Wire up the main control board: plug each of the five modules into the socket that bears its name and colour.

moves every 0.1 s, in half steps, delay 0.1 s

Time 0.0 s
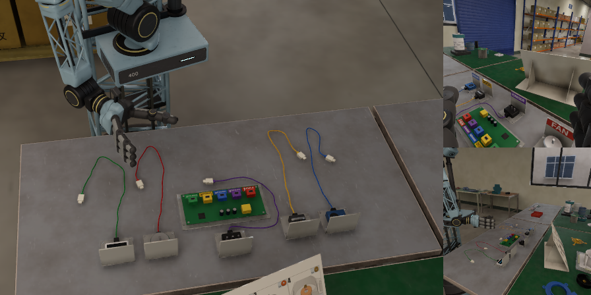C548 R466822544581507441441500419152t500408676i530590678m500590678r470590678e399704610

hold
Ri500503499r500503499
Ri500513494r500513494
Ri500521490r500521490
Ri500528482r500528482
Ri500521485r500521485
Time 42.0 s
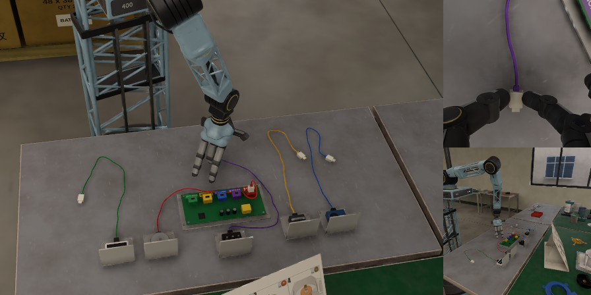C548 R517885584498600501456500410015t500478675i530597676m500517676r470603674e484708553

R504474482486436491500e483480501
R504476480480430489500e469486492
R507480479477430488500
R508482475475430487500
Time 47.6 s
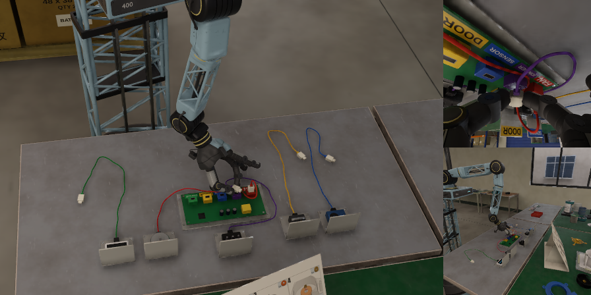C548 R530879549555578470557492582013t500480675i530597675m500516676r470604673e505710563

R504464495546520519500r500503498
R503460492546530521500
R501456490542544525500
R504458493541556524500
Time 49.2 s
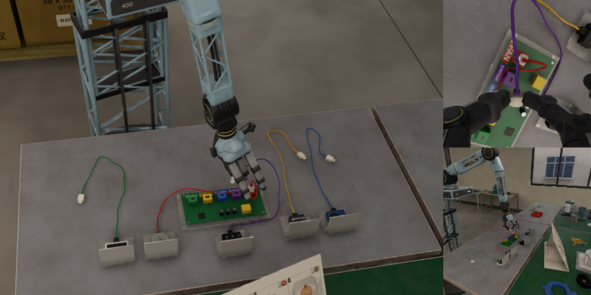C548 R532864547522597491550480416012t500480675i530595676m500516676r470602674e489685564

R500504500505584485500
R502506501504582482500
R501508503502582482500
R501510504499582479500
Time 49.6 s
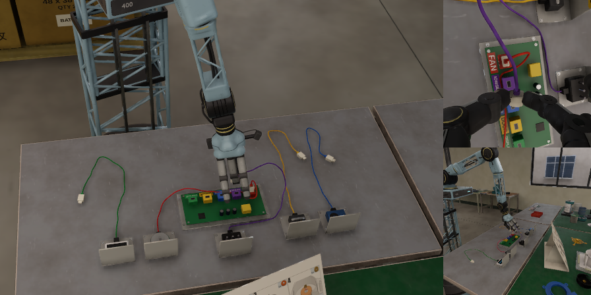C548 R532865546524595480491482402012t500480675i530595676m500516676r470602674e485687561

R501510504495582477500
R501512504492580474500
R501512503489580471500
R501512504483574469500e463594465
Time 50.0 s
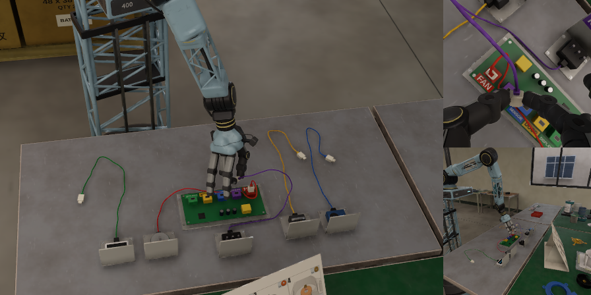C548 R532866547522592466441485420012t500480675i530595676m500516676r470602674e476696554

R503512505474566470500e486604472
R504512508467556472500e511608480
R504514508460542474500e544604494
R504512506459526478500e556598504
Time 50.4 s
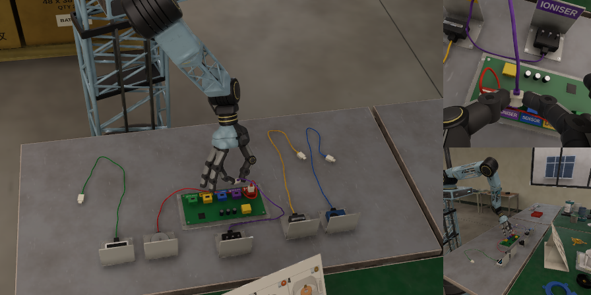C548 R531868547517579441406495466012t500480675i530595676m500516676r470602674e471716548

R504512506465512484500e548580507
R503506503475504492500e534552507
hold
hold
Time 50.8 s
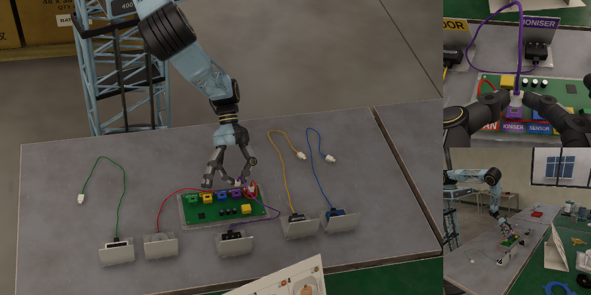C548 R532870547516563424402500479012t500480675i530595676m500516676r470602674e480731549

R500502500498500499500
hold
hold
hold
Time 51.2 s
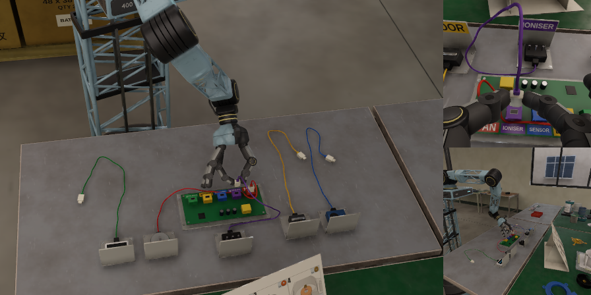C548 R532870547517560422402500479012t500480675i530595676m500516676r470602674e481733549

R501510498494500500500
R501520496488502498500
R501526496486502498500
R501524496488500498500
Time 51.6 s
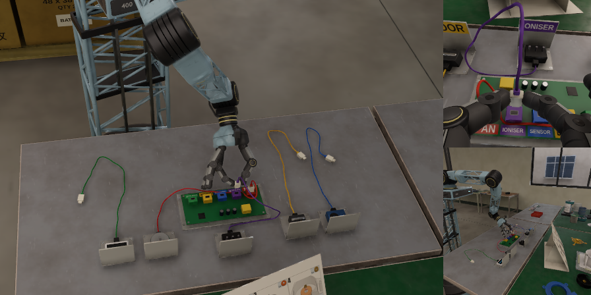C548 R532872547517557419402500480012t500480675i530595676m500516676r470602674e483736550

R501518496492500499500
R501514498494500500500
R500508500
hold
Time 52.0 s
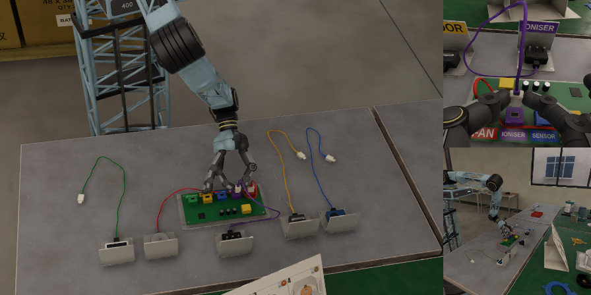C548 R532875546517552416402499480012t500480675i530595676m500516676r470602674e486743551

hold
R500504506496500505500
R502506513492500510500
R501508515494500511500
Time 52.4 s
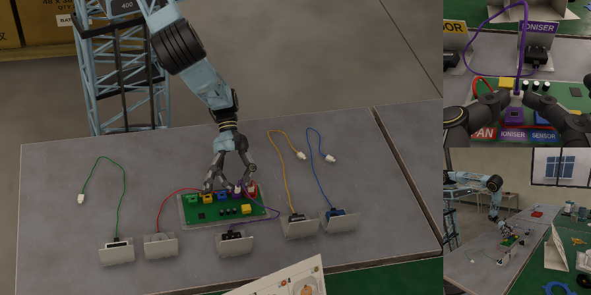C548 R532876546516550415402498480012t500480675i530595676m500516676r470602674e487745551

R501506509496500507500
R499508502
R500510500
R500510500
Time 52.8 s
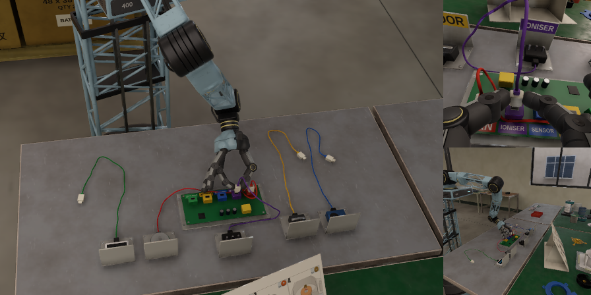C548 R532878549514548413402492480012t500480675i530595676m500516676r470602674e491748553

R499508502
R499506502
R500506500
Rt500521491m500470486r500499500
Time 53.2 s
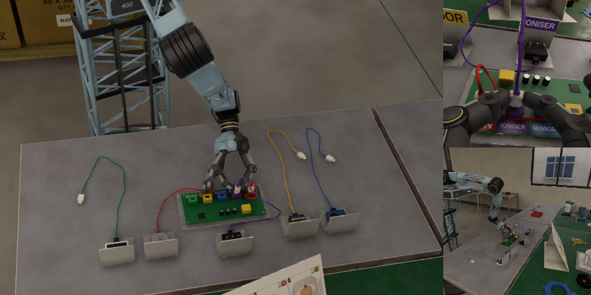C548 R532880549514548413402492480012t500480675i530595676m500516676r470602674e491749554

hold
hold
R498504499504502499500m500470485r500497501
R498504499509502497500t500521491r500496502
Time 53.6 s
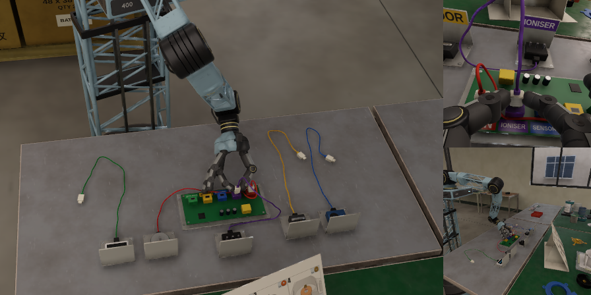C548 R532880549514548413402492480012t500480675i530595676m500516676r470601674e491749554

R496504499512502496500
R496504499516502495500r500496502
R496506499516502495500
R498506499514502496500
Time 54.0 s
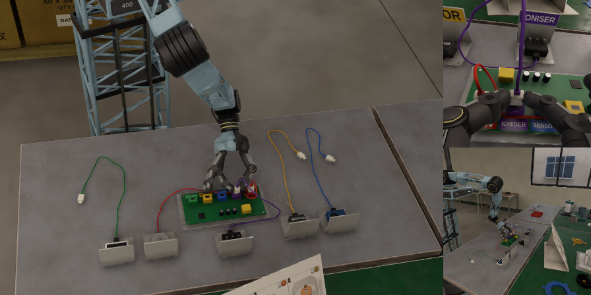C548 R532880549513554417402496481012t500480675i530595676m500516676r470598675e487746552

hold
R498506499504500499500
hold
hold
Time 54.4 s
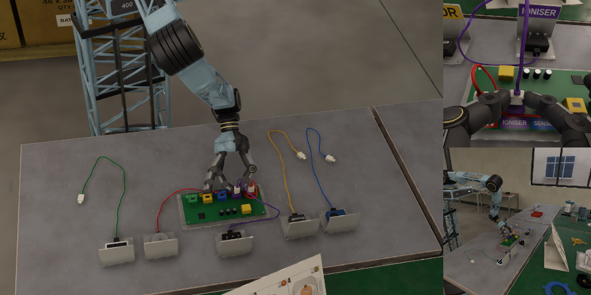C548 R532880549514558420402498482012t500480675i530595676m500516676r470597676e484744551

hold
R499508502
R497510501
R497514501
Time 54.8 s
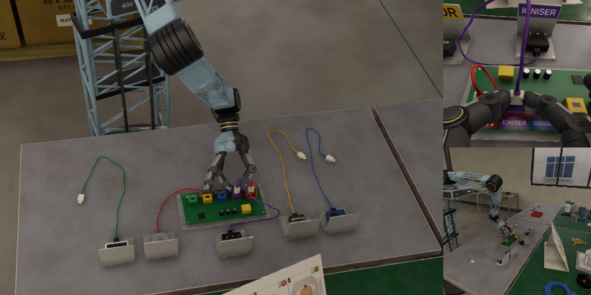C548 R532880549514558420402499482012t500480675i530595676m500516676r470596676e484744550

R498516499
R497518501
R497520501
R498518499
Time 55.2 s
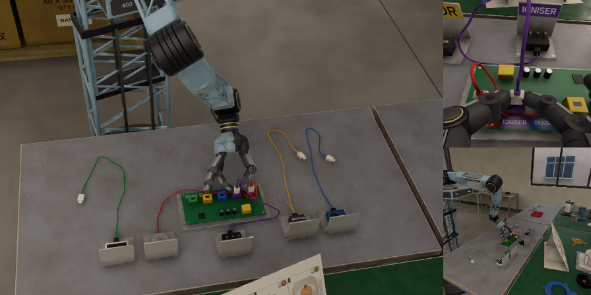C548 R532881549514558420402499482012t500480675i530595676m500516676r470596676e484745551

hold
hold
R498506499
R497502501
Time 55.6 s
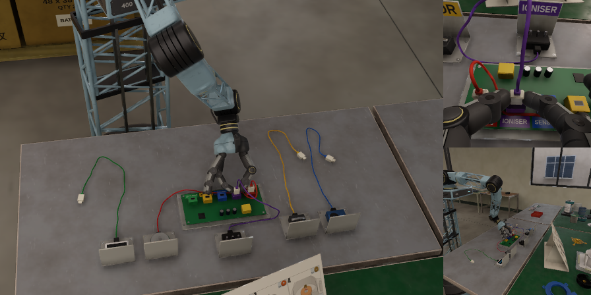C548 R532882549514558420402499482012t500480674i530595676m500516676r470596676e484746551

R498498499
R498496499
hold
R497496501
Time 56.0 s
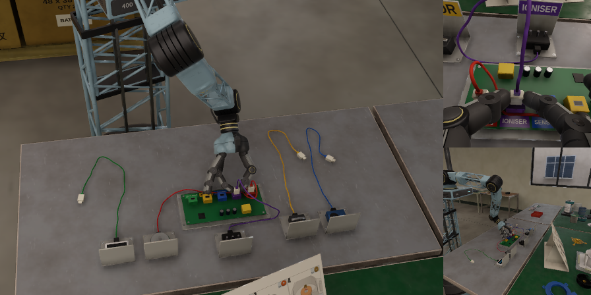C548 R532881549514559420402499482012t500480675i530595676m500516676r470596676e484745551

hold
hold
R499504502
R499510502
R497510501
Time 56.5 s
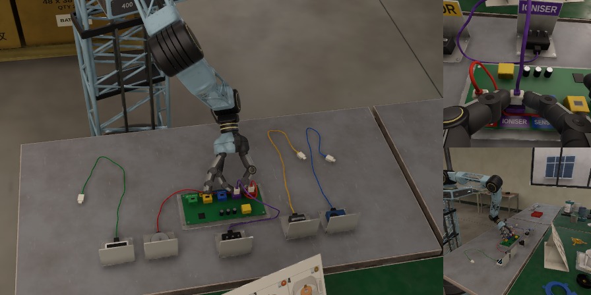C548 R532881549514558420402499482012t500480675i530595676m500516676r470596676e484745551

R498512499
R498508499t500516494i500507497m500477490r500505498
R497504501t500504499i500517491m500493498r500512493
R498504499t500496501i500525485m500505502r500524485
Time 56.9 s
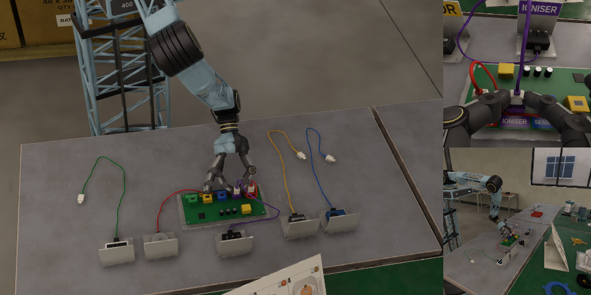C548 R532881549514558420402499482013t500480675i530598675m500516676r470598675e484746551

Rt500495501i500520487m500507502r500521486
Rt500495501i500514489m500507502r500516489
R500500500i500507494r500509492
R501496504t500493501m500504500
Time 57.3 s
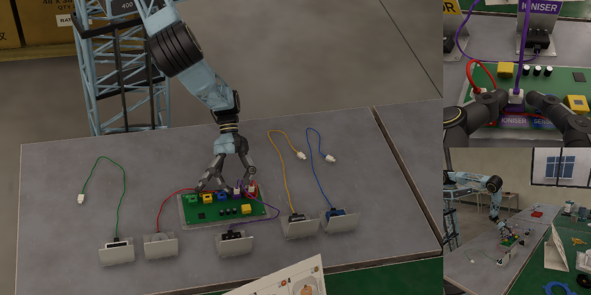C548 R532882549514559420402499482023t500476676i530621660m500523678r470621660e484746551

R499492510i500504496
R498484520t500493501i500502498r500503497
R497476528t500495500r500503497
R496472537t500499500i500503497
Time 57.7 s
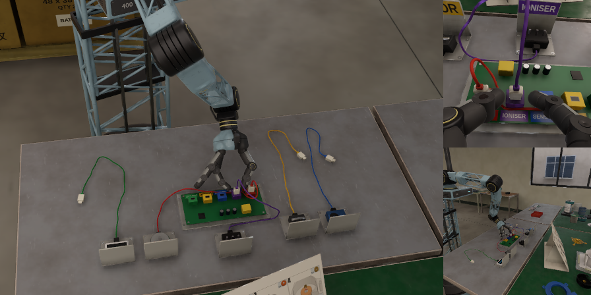C548 R531880552514559420402499482032t500470676i530622659m500525678r470620661e484745551

R496470543t500502499r500503497
R498470546r500503497
R499470546r500503497
R504470546t500502500r500503497
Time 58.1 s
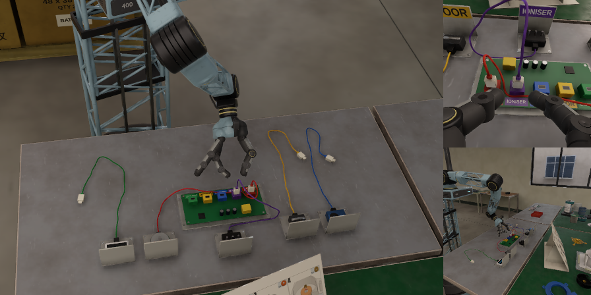C548 R531874559514559420402499482032t500470676i530622659m500526678r470619662e486742551

R511470544r500503497
R517472544500500500500r500503497
R522474543502496501500
R527476540506484508500r500505496
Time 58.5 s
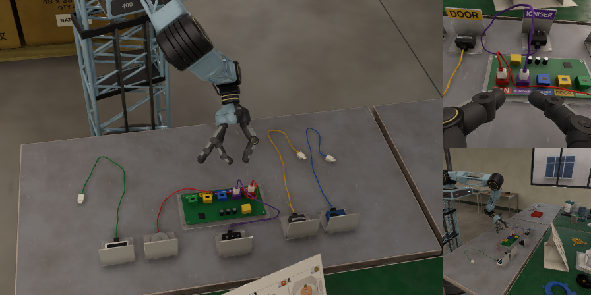C548 R533867570514559421402499481030t500472676i530622659m500526678r470616664e490741553

R530478535508468515500
R536482533507452523500
R537484529508442528500r500505496
R542486526507438530500r500505496
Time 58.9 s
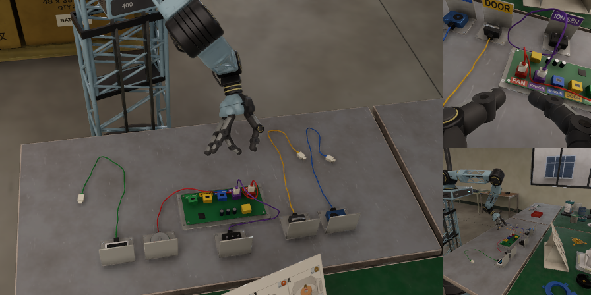C548 R540863577526565428411488457030t500472676i530622659m500526678r470620661e496732555

R543486523507436530500
R544490519503434528500
R547492518501434528500r500502498
R549494518499434527500
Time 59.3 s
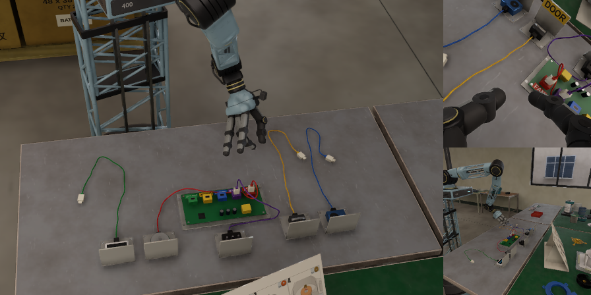C548 R549861582541573446443474422030t500472676i530622659m500526678r470623659e503714561

R550494514498434527500
R551496513496434526500
R551496513494434525500
R553498513491434522500
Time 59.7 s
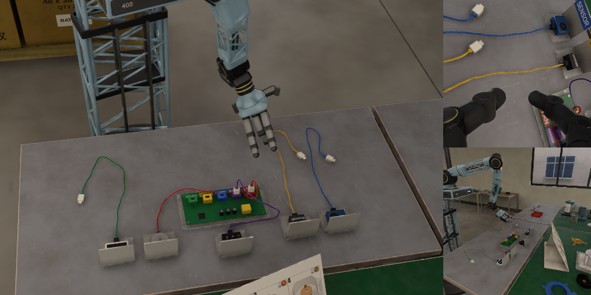C548 R560861586548580464491464407030t500472676i530622659m500526678r470623659e510699569

R553500511489434522500
R554500509489434520500
R554500509487432519500
R554502509486432516500
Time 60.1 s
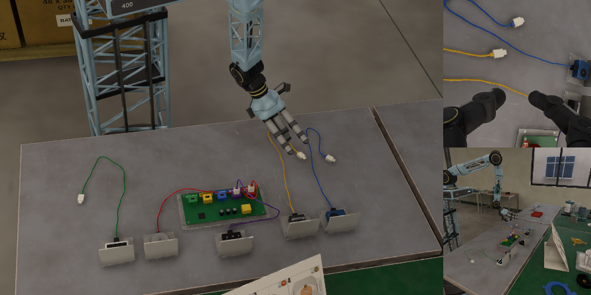C548 R571861589549585481539459418030t500472676i530622659m500526678r470623659e518691579

R554504509484434516500
R554506509483434513500
R556506510481432513500
R554508507480434510500
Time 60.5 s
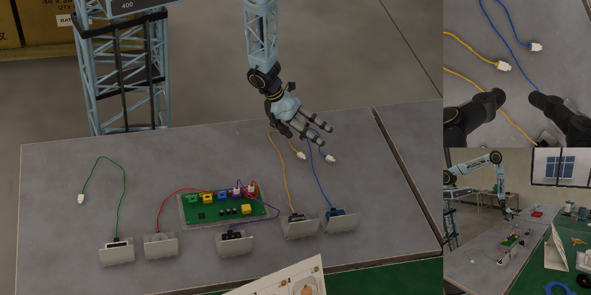C548 R582862591546589493576457452030t500472676i530622659m500526678r470623659e525688587

R554508507479434508500
R554510509477434505500
R553510507475434504500
R553512507474434502500
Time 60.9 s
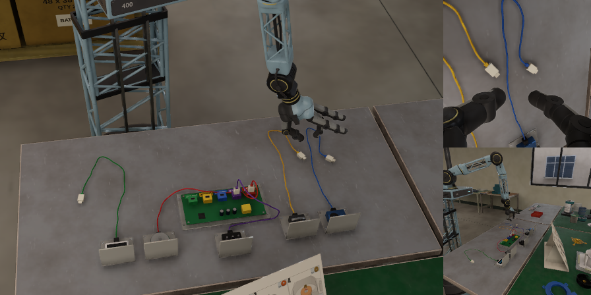C548 R592864593543590499590457494030t500472676i530622659m500526678r470623659e531690592

R553514507472436501500
R552514509468438500500
R552514509464444501500
R546516509462454506500e577514618
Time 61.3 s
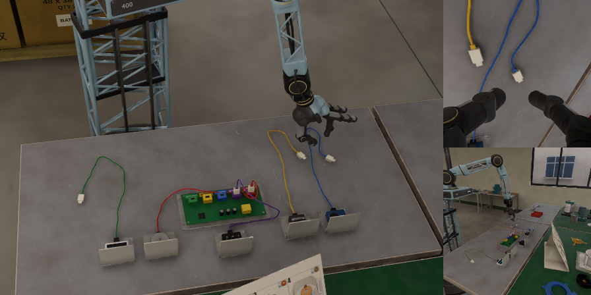C548 R604867595542591500579464549030t500472676i530622659m500526678r470623659e538694599

R540516507463466511500e575516630
R536514506465472516500e567520628
R537516504474478527500
R535522501484484537500
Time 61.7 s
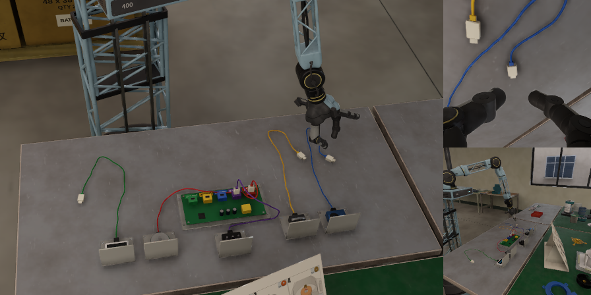C548 R611871596537592489566482573030t500472676i530622659m500526678r470623659e552697621

R524522497494492532500
R512514496503498522500
R503504497
hold
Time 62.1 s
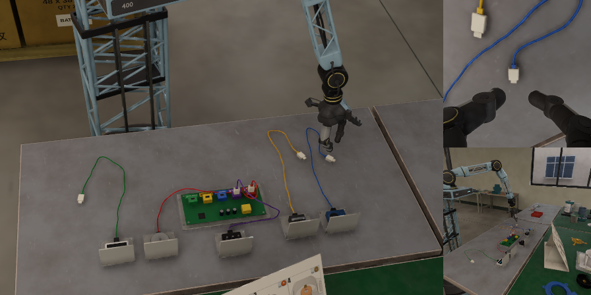C548 R616875596516598487562501579030t500472676i530622659m500526678r470623659e554704622

R499500502
hold
R498502499
R496508499503500503500
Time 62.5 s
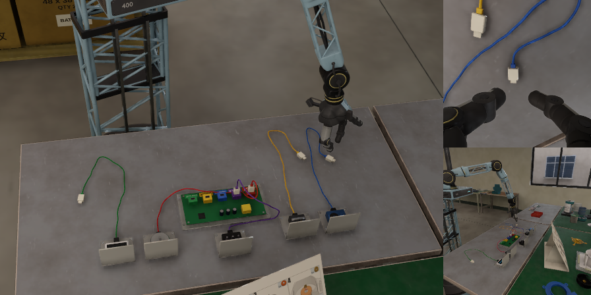C548 R617875595516598487562500578030t500472676i530622659m500526678r470623659e553705620

R494520498506498508500
R493532496510496514500
R494542494513494517500
R496544494514494515500
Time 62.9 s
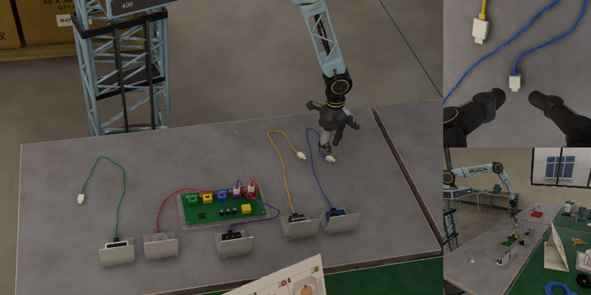C548 R616879595511599491561501579030t500472676i530622659m500526678r470623659e552710614

R497544497513494513500
R500538500508496509500
R500532500
R500520500
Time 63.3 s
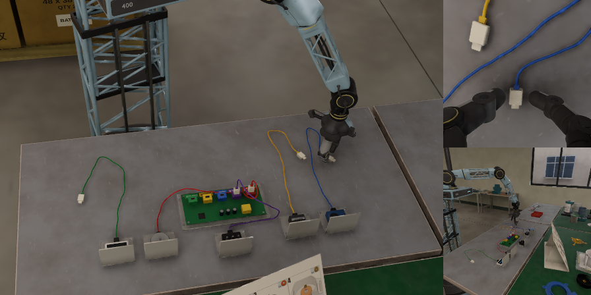C548 R615889595501600499557500582030t500472676i530622659m500526678r470623659e549723604

R498512499
R498506499
hold
hold
R498504499i500502498r500502498
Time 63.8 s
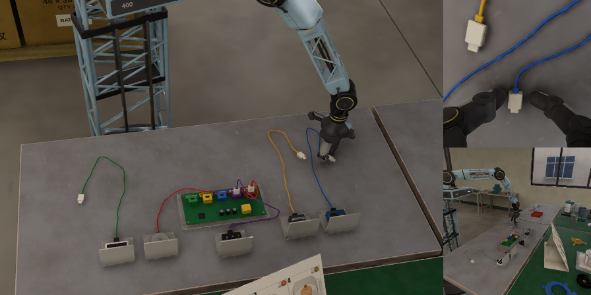C548 R615890595501600499557500582029t500473676i530622659m500526678r470623659e549725604

Rt500503499m500496499r500501499
R498502499t500506499i500498501m500492498r500498502
Rt500508498i500494505m500489497r500494505
Ri500492506m500490497r500491507
Rt500507498i500493505m500493498r500491507
Rt500506499i500495503m500494499r500493505
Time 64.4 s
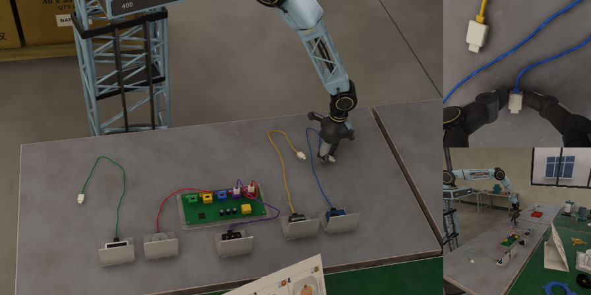C548 R615890595501600499557500582016t500477675i530614666m500517675r470616664e549725604

R500498500i500499501
R500490500i500501499r500498501
R498480499t500506499m500493498
R495462496m500492497
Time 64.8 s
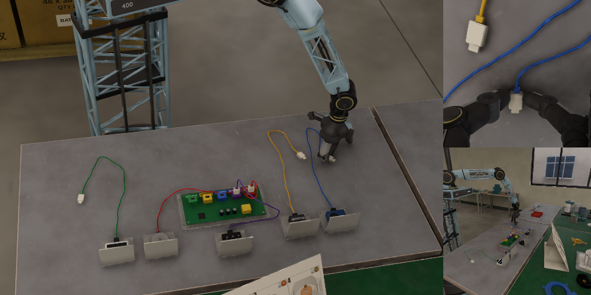C548 R615890595501600499557500582015t500479675i530606672m500517676r470606671e549725604

R487446494
R473428487497500495500t500506498m500491497
R451420482495500490500
R434422476490500486500
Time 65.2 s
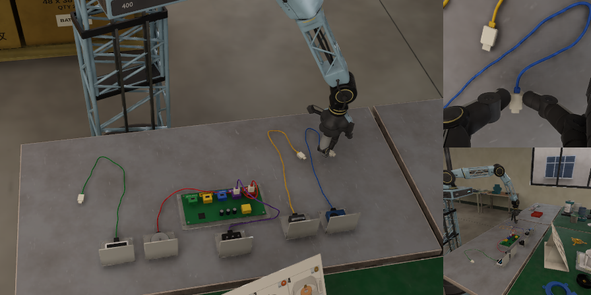C548 R613882594502600499557500582014t500479675i530603674m500517676r470603673e547713603

R421432470489498484500
R414446467487498481500
R407456463487500481500
R405466462487500483500
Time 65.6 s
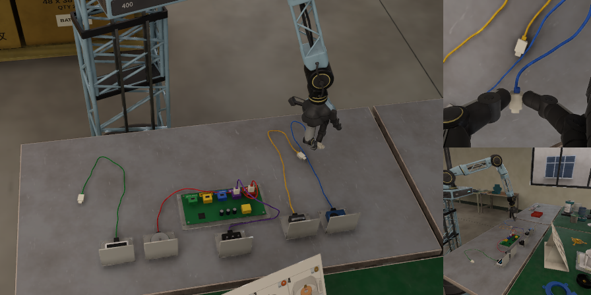C548 R597866587515598491557499582014t500479675i530603674m500517676r470603673e543691608

R404474460487498483500
R402482457488498485500e510482539
R401486455489500488500e503494516
R402492453492500491500e497502495
